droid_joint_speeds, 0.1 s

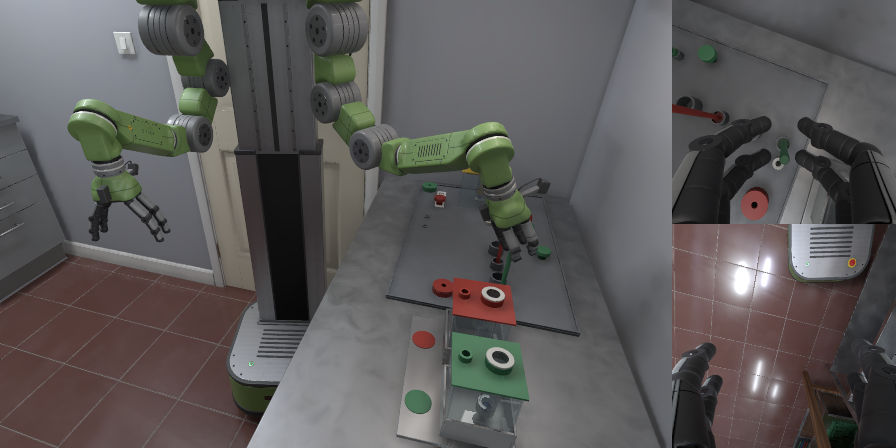R joints 13 -40 73 85 105 164 2, 373 -266 972, 0 0 -100, 0 100 0, 126, tips 18 -74 147, 18 74 147, -18 74 147, -18 -74 147. L joints 41 -2 51 63 119 118 -81, 406 597 966, -4 44 -90, 100 9 0, 24, tips 19 20 146, 18 -20 147, -18 -21 147, -18 20 147. Torso joints 776. Base. Camera 1124 243 1454, -85 -4 -52, -4 100 -1

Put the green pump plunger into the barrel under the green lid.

[0.00, 0.00, 0.00, 0.00, 0.00, 0.00, 0.00, 0.00, 0.000, 0.000, 0.000, 0.000, 0.000, 0.000, 0.000, 0.000, 0.000, 0.000, 0.000, 0.000, 0.00, 0.00, 0.00, 0.00, 0.00, 0.00, 0.00, 0.88, 0.000, 0.000, 0.000, 0.000, 0.000, 0.000, 0.000, 0.000, 0.000, 0.000, 0.000, 0.000, 0.000, 0.000, 0.000, 0.00]
